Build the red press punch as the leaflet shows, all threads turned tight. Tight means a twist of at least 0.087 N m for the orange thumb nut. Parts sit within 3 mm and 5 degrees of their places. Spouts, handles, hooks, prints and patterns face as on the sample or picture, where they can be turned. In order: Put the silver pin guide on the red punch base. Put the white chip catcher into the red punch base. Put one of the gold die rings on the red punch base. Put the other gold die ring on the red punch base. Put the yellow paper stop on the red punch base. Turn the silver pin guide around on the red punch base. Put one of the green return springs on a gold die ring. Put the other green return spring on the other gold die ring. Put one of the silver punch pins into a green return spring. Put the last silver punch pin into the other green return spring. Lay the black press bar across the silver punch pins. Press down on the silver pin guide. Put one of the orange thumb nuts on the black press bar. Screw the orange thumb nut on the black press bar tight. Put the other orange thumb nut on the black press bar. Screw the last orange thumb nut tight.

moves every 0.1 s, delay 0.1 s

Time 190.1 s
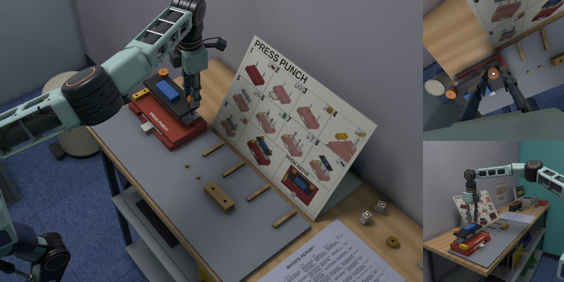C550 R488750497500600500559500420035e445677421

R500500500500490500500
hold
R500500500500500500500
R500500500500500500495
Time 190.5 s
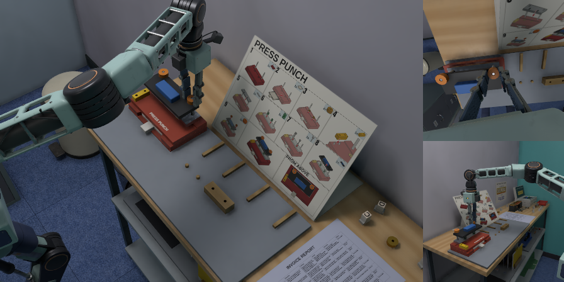C550 R488750498500600500573500431029e445677421

hold
hold
R500500500500525500500
R500500500500550500500
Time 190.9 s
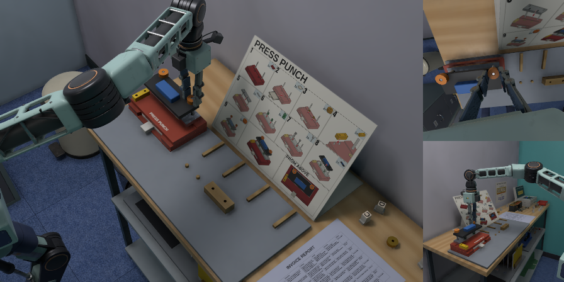C550 R488750498500600500569500428028e444676421

R500500500500557500500e497493503
R500500500500558500500
R500500500500559500500
R500500500500559500500
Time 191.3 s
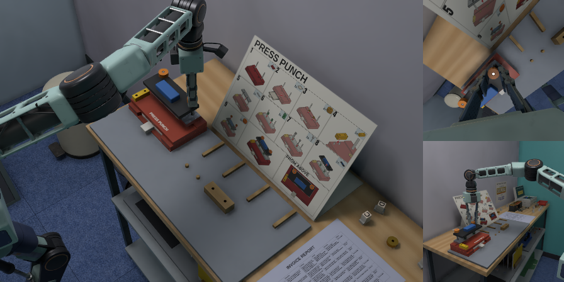C550 R488750498500600500489500401028e443672423

R500500500500559500500
R500500500500558500500e496493504
R500500500500559500500
R500500500500556500500
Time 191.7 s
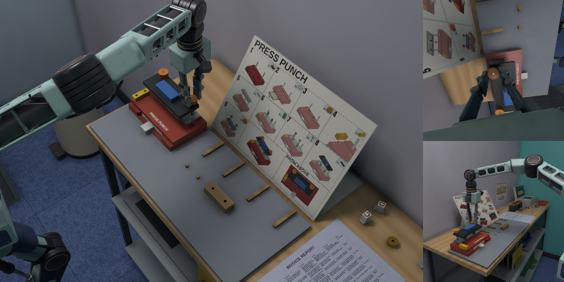C550 R488750498500600501416501446028e440669424

R500500500500547500500
R500500500500536500500
R500500500500523500500
R500500500500514500500
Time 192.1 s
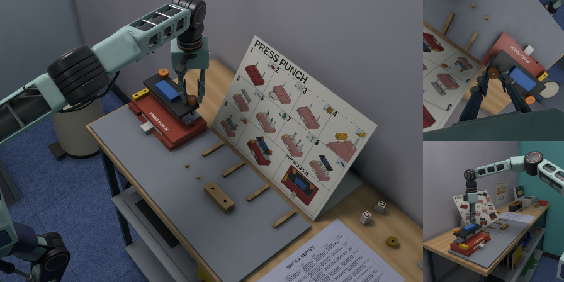C550 R488750498501600501400501507029e438666426

R500500500500507500500
R500500500500503500510
R500500500500501500506
hold
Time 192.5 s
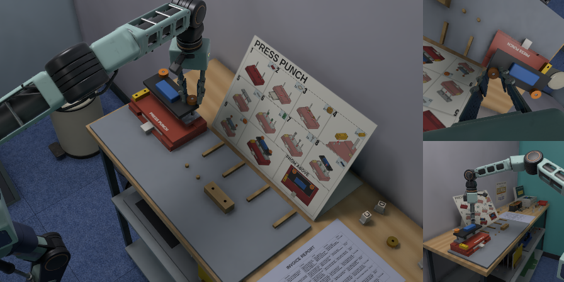C550 R488750498501600501401501515035e438665426

hold
hold
hold
R500500500500483500500
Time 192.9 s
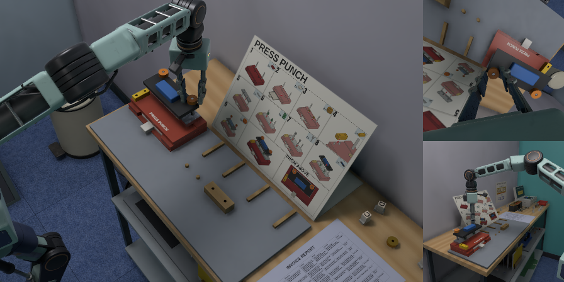C550 R488750498501600501401501515035e438665426

R500500500500466500500
R500500500500459500500
R500500500500459500500
R500500500500459500500
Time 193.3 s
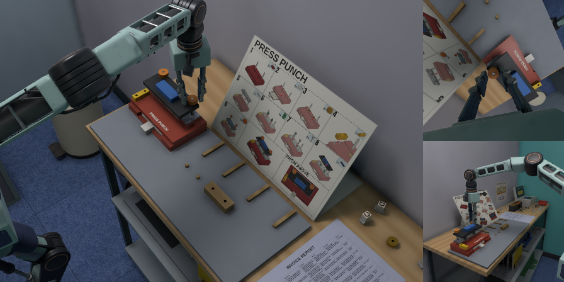C550 R488750498500600501408501460035e440668425

R500500500500462500490e506509496
R500500500500476500500
R500500500500492500500
R500500500
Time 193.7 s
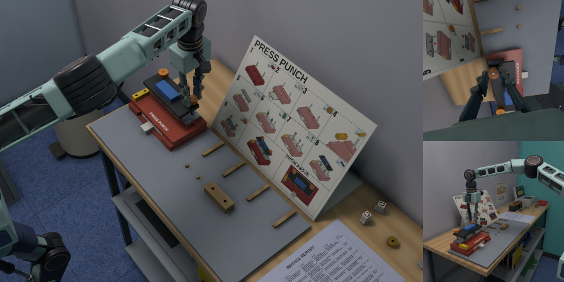C550 R488750498500600501429501430028e441670423

hold
R500500500500500500495
hold
hold
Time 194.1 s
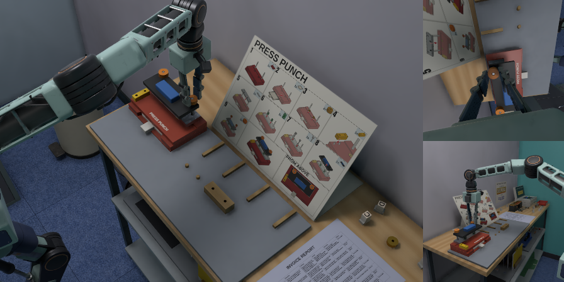C550 R488750498500600501429501430028e441670424

R500500500500523500500
R500500500500545500500
R500500500500548500500
R500500500500540500500
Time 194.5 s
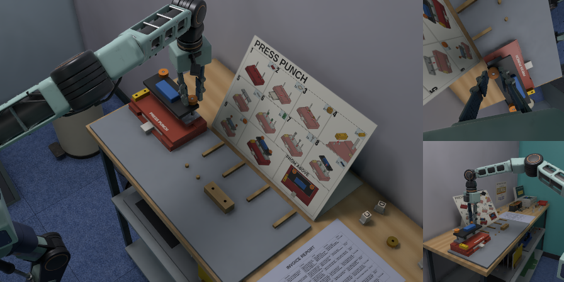C550 R488750498500600501404501472029e440667425

R500500500500527500500
R500500500500515500500
R500500500500507501500
R500500500500503501507
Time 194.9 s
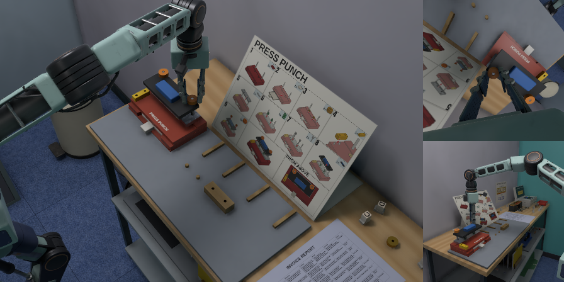C550 R488750498500600501400500498028e439666426

R500500500500501500500
hold
hold
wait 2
R500491500
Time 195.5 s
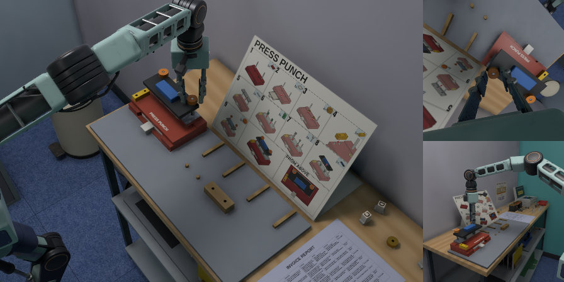C550 R488750498500600501400500499035e439666426

R498480499500500500540
R492469494500500500540
R485466488500500500540
R473471480500500500540e485471473
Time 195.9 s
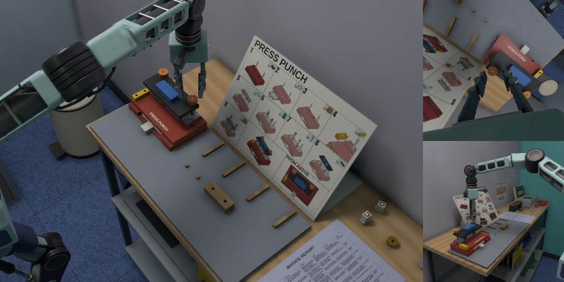C550 R486741496500600501400500499052e435659422

R462480472499500500540e481467465
R460488470499500501540
R462493472500500501540
R470496478500500501538
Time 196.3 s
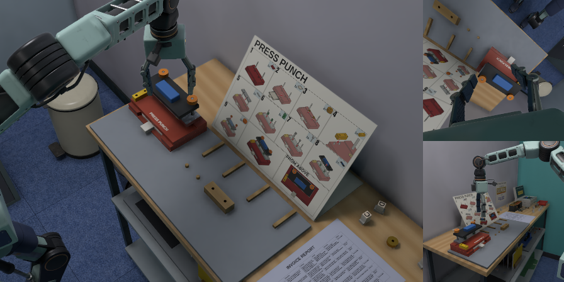C550 R470733485501600501400501499107e425645408

R479497484
R488499492
R494500496
hold
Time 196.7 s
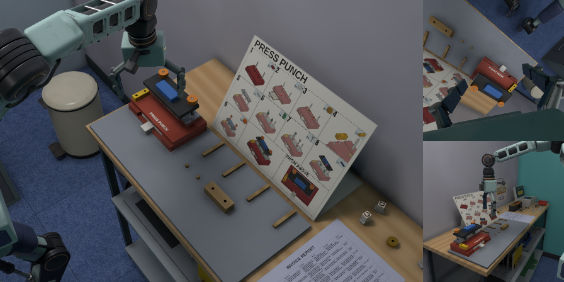C550 R462732479501600501400501499138e420640403

hold
hold
hold
hold
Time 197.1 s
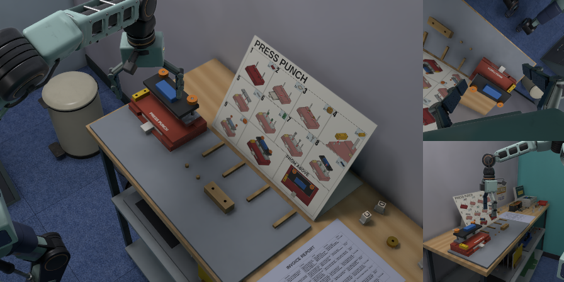C550 R462732479500600501400500499138e420640403

hold
hold
hold
hold
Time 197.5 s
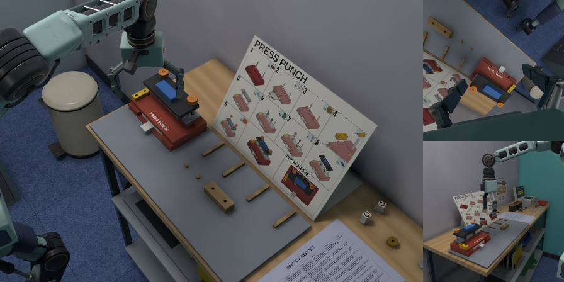C550 R462732479500600501400500499138e420640403

hold
hold
hold
hold
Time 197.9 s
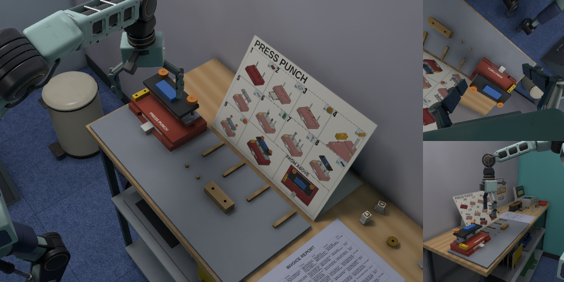C550 R462732479500600501400500499138e420640403

done
